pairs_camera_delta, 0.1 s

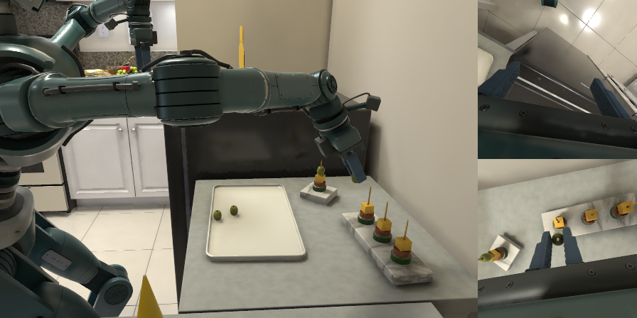R 249 31 751, 49 79 37, 14 35 -93, 18. L -286 -266 1072, 0 94 35, -40 -32 86, 110. Base. Camera 430, 0 -94 -35

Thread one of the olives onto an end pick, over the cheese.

R: position x=+13 y=+0 z=+2 rotation rx=+0.0 ry=+0.0 rz=-0.1 grip=-1 | L: position x=+0 y=+0 z=+0 | base forward=+0 left=+0 turn_left=+0.0
